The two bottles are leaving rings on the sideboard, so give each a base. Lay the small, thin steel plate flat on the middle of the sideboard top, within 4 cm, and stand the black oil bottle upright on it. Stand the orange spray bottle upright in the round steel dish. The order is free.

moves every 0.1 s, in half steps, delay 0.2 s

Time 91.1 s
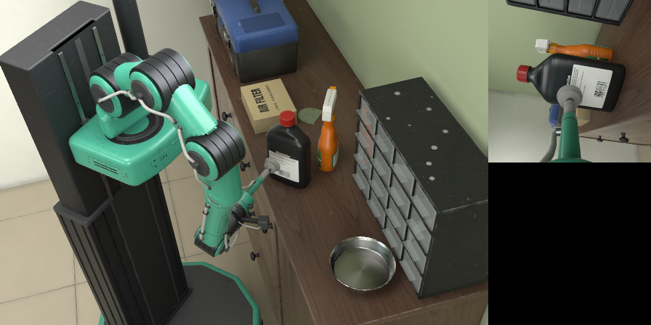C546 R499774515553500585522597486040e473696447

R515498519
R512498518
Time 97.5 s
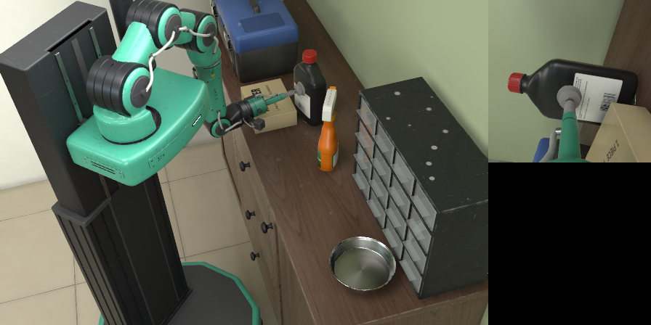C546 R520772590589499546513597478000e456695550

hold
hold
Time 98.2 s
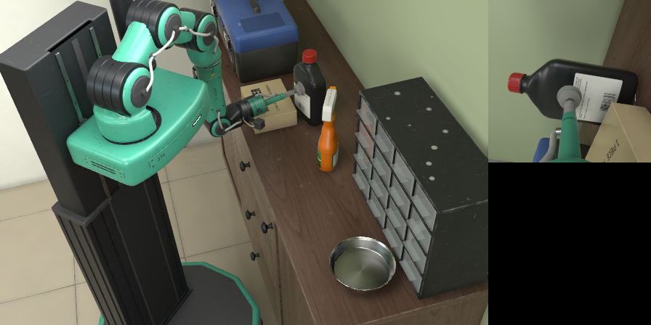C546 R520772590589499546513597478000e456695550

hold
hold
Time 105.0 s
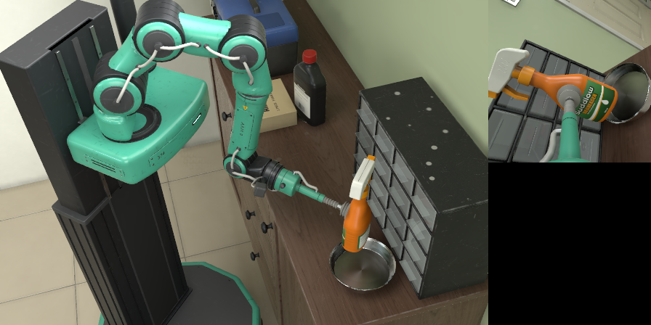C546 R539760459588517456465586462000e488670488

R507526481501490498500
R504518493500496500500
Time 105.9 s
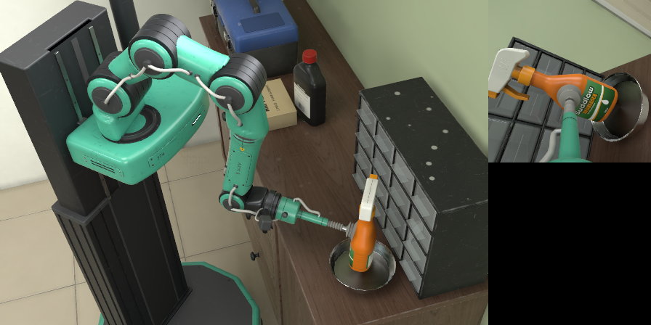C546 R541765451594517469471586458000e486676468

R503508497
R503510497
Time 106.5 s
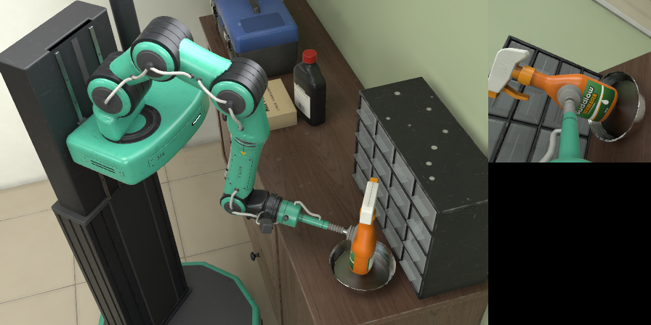C546 R541768450594517469471586458000e487678468

R502510499
R503510497
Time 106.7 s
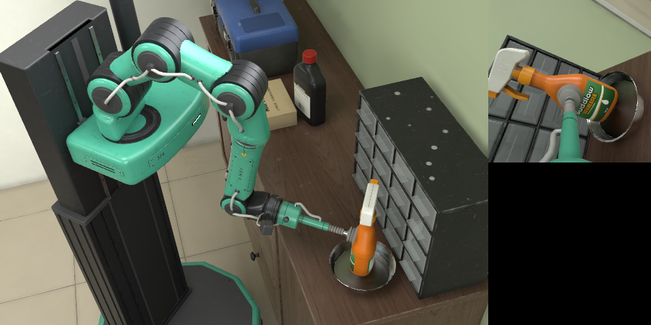C546 R542769450594517469471586458000e487679468

R501508496
R501508498
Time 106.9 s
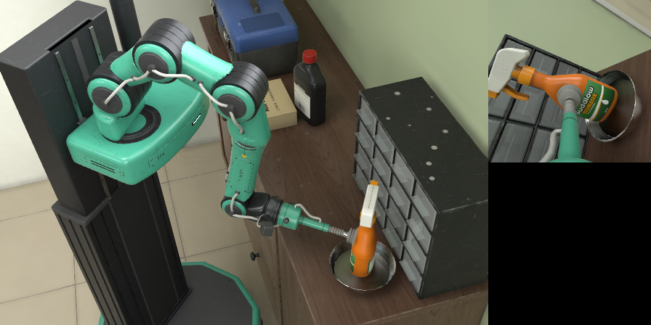C546 R542770450594517469471586458000e487680468

R502508499
R502510499
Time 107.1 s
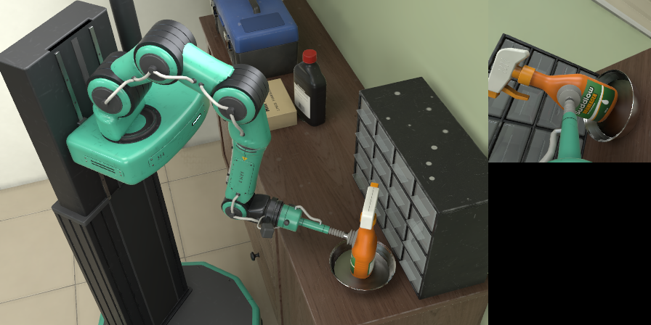C546 R542771450594517469471586458000e487682468

R501510498
R501508498
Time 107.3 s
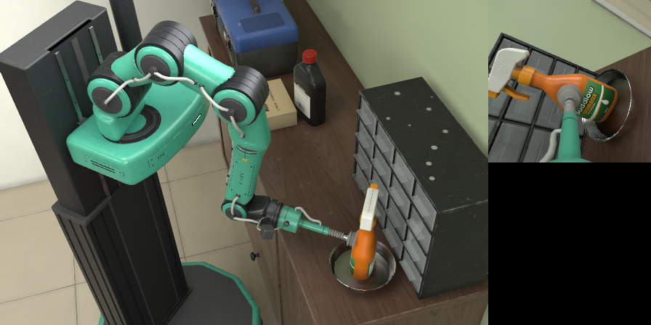C546 R542772450594517469471586458000e487683468

R502508499
R502508499
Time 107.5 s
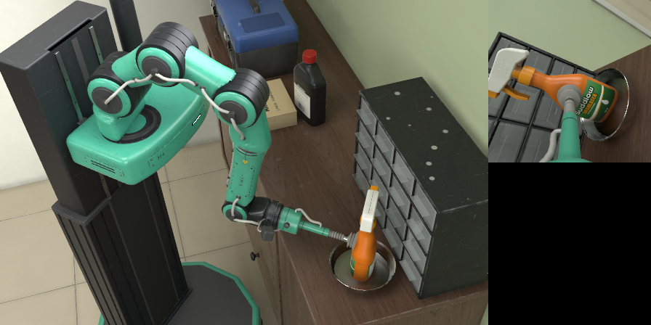C546 R542774450594517469471586458000e487684467

R500508500
R501500498
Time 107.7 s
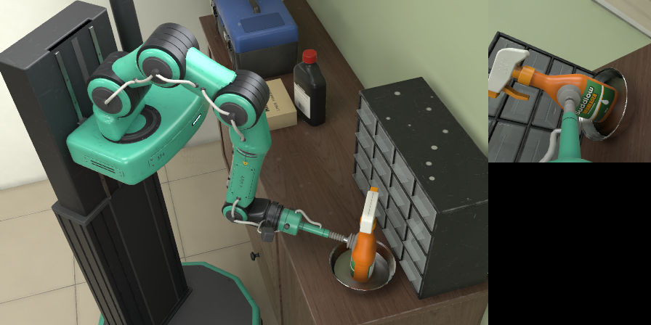C546 R542774450594517469471586458000e487685467

R501498498
hold
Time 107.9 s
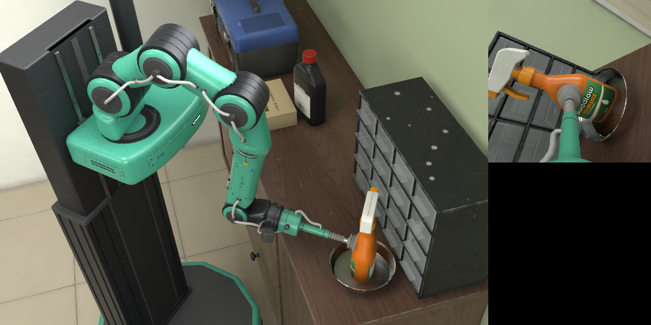C546 R542775450594516469471586457000e487686468

hold
hold
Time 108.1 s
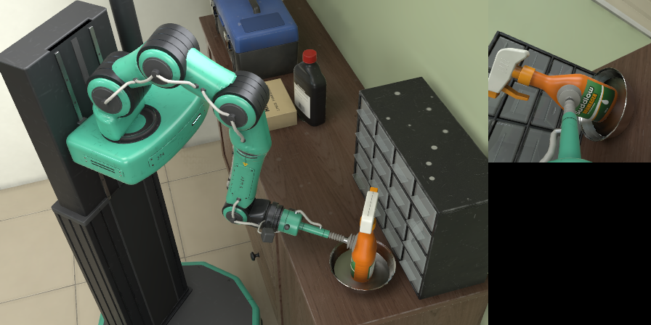C546 R542774450594516469471586457000e487685467

hold
R502500499500500500530
hold
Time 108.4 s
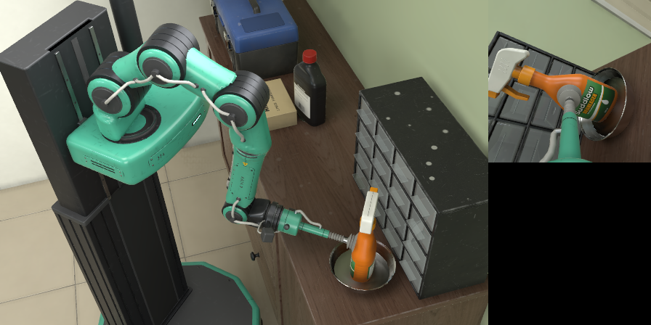C546 R542774450594516469471586458000e487685467

hold
hold
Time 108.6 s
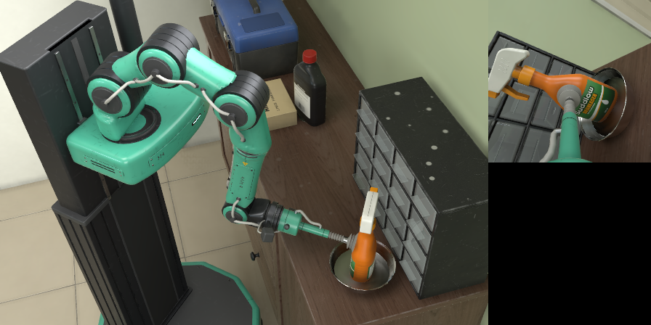C546 R542774450594517469471586457000e487685467

R496500501
hold
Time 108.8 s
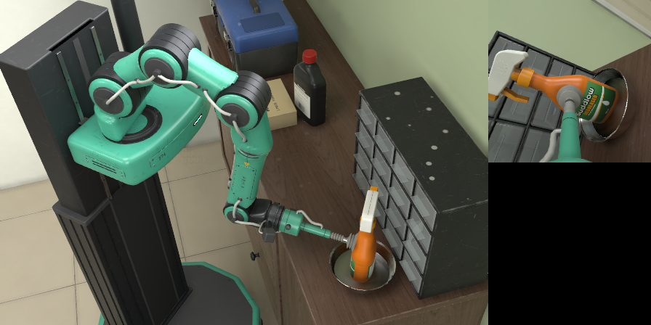C546 R543775450594516469471586457040e487685468

hold
hold
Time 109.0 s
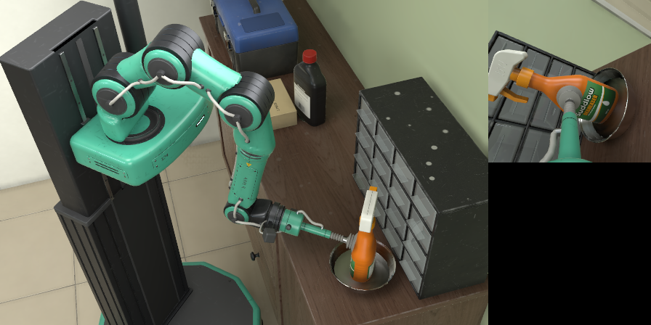C546 R543775450594517469471586457040e487685468

R494498500
R480494505
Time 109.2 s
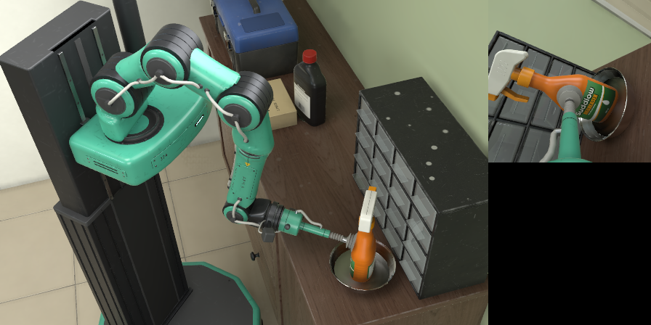C546 R542775450594516469471586457040e487685468

R464486511501500502500
R448476514504500509500
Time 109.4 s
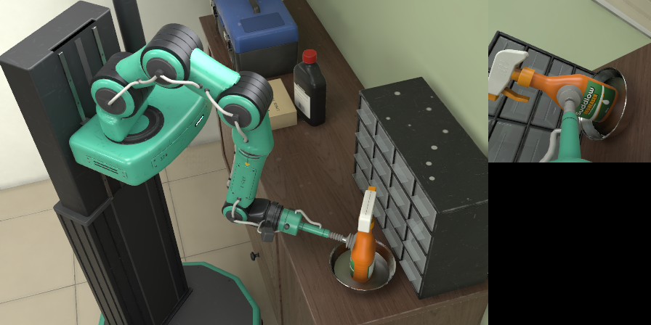C546 R541774450594516469471586457040e487685468

R441468517506500514500
R439458518507500521500
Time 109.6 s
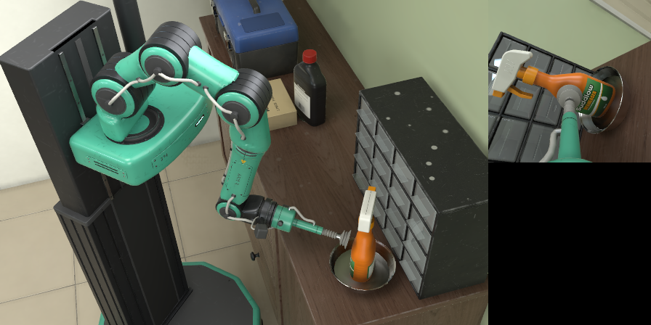C546 R537773452593519469469585458040e486683468

R443454517507500525500
R454460514507500525500
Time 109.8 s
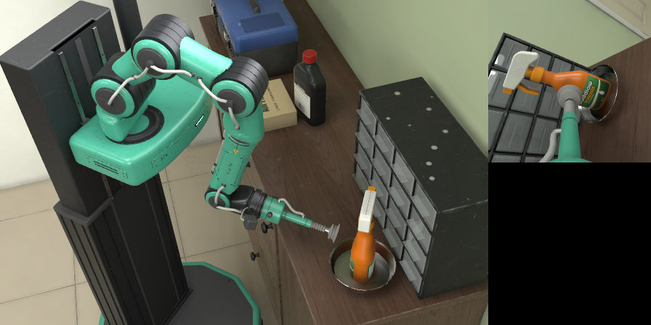C546 R530769454592526470463584461040e485677468

R466470509507500521500
R477478506506498514500
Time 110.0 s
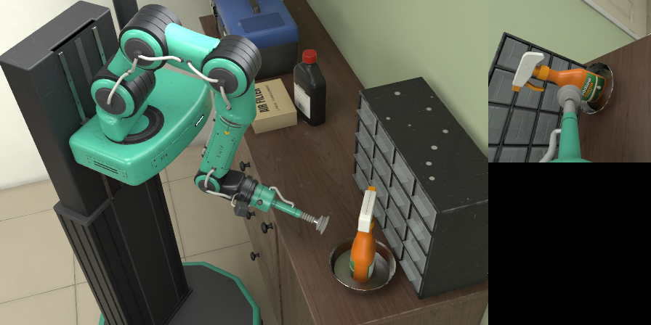C546 R524764456589536471455581463040e482665469

R485484502504498509500
R492492500501500504500
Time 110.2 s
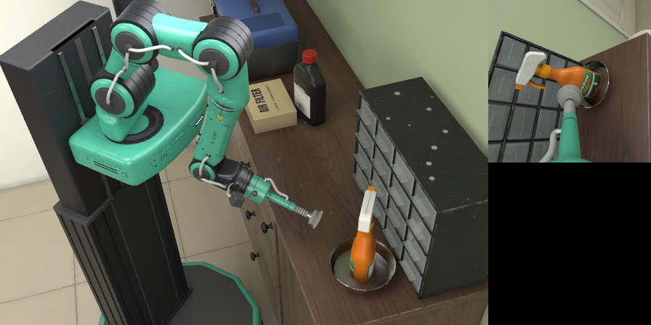C546 R521761457586543472449579465040e479656470

hold
hold
